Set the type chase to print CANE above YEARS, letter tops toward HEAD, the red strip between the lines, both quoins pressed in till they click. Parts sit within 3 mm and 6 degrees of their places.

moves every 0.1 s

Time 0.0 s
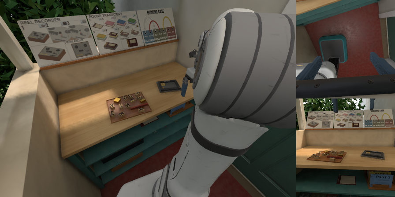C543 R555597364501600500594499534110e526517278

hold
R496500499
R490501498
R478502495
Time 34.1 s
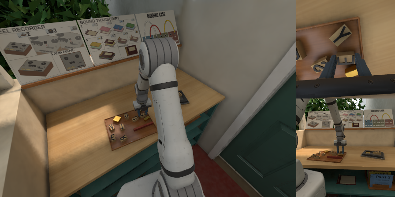C543 R491668390500600501594500534041e507538332

R505474504500497500500
R510473509500492500500
R520478518499485500500
R529486526500479500500
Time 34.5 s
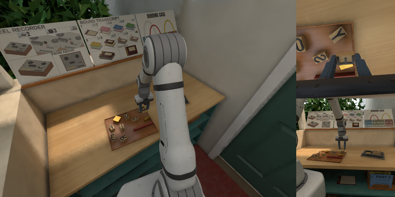C542 R496657394500600500589500546041e511535329

R537494534500474500500
R542498538500470499500
R544500540501468499500
R544500540501468500500
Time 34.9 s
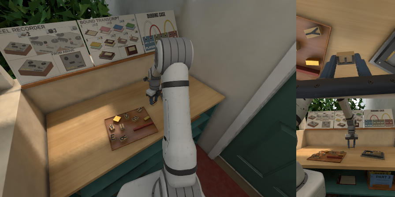C543 R510656408500600500567500575041e519540337

R544500539501468500500
R544501540501468499500
R543502540501468499500
R542504539501468500500
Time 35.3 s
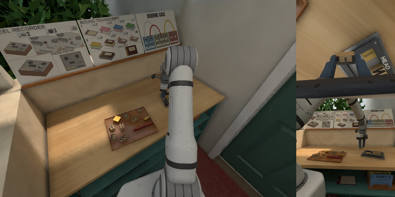C543 R529656425500600500525500597041e528550348

R539507535501471500500
R534508530501476499500
R524507521501483499500
R514505513501489500500
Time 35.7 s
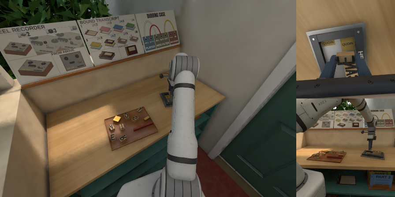C543 R546659440500600500483500599041e535561356

R506502506500495500500
hold
hold
hold
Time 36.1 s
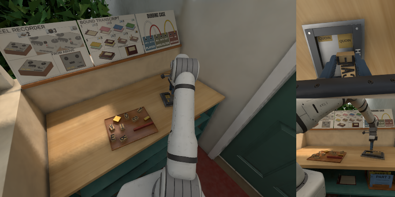C543 R547660441500600500479500598041e536563357

hold
R500500500
R501503500
R501507500
R501510500501500499500
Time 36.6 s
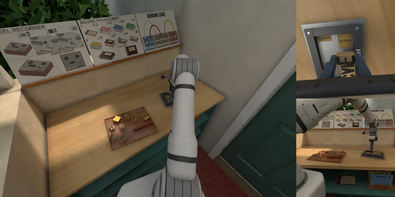C543 R547661442500600500479500598041e536564358

R500511500
R500510501
R500508503
R501507503
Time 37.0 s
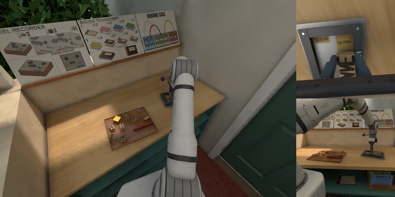C543 R548666442501600501479499598041e536566359

R502505502
R502504502
hold
hold
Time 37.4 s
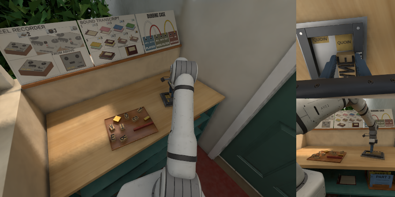C542 R548667442500600500479500598041e536567360

hold
R500500500500500500500
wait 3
R500500500500500500510
R500500500500500500506
hold
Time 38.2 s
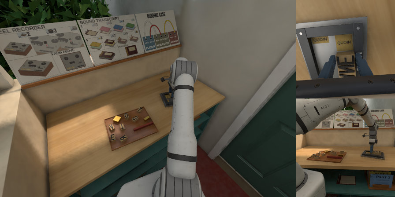C543 R548667442500600500479500598050e536567360

hold
hold
hold
R501490501
R500481501
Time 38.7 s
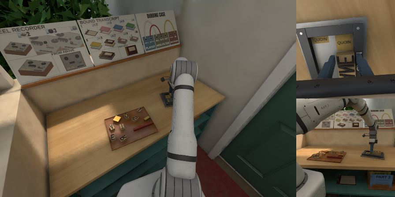C543 R548667442500600500479500598047e536567359

R496477495501499500500
R490480487500499500477
R480484476500498500500
R471490465500497500500
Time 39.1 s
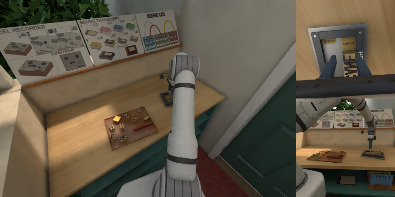C543 R543658437500600501477499597037e533558354

R464494455500496500500
R460498449500496500500
R458500447499496500500
R457500446499496500500
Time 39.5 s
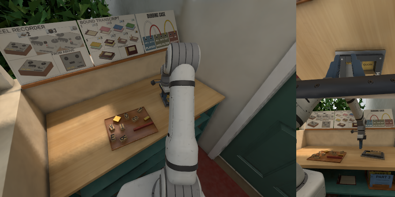C543 R527656416501600501471499596024e525543341

R457499447499496500500
R457499447499495501500
R457500447499495501500
R457501447500496500500
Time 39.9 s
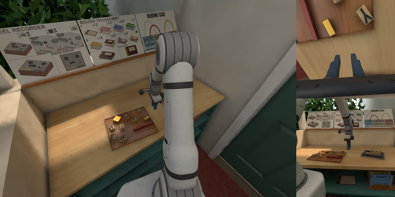C543 R508656393500600501465499594024e517533327

R457503447500496500500
R458506448499496500500
R462510453499496501500
R467513460499496501500
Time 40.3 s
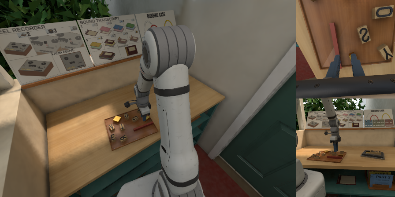C542 R491659371501600501459499591024e510528316

R476511472
R485509483499499500500
R493505493
hold
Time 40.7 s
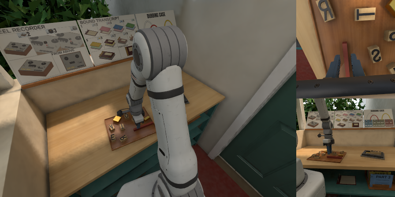C543 R484663363501600501457500590024e506528314

hold
hold
R501505500
R501511500
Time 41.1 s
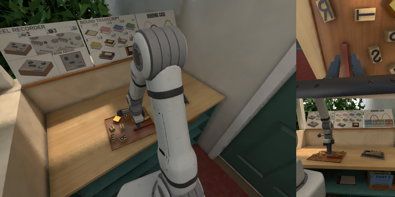C542 R484664363500600500457500590024e505528315

R501515500
R501516500
R500511500
R500506500
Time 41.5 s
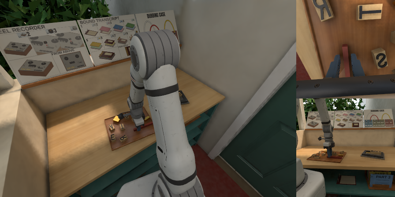C543 R484670363500600500457500590024e503531320

hold
hold
R500500501500500500483
hold
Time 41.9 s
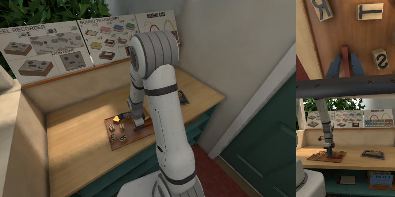C543 R484671363500600500457500590024e503531320

R500500500
hold
hold
hold
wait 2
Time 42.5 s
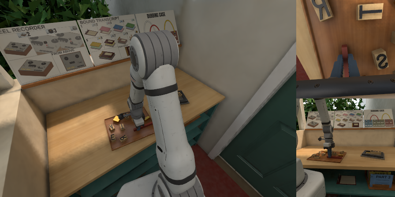C543 R484671363500600500457500590011e503531320

R500492500500500500504
R500484500
R500477499
R500476500
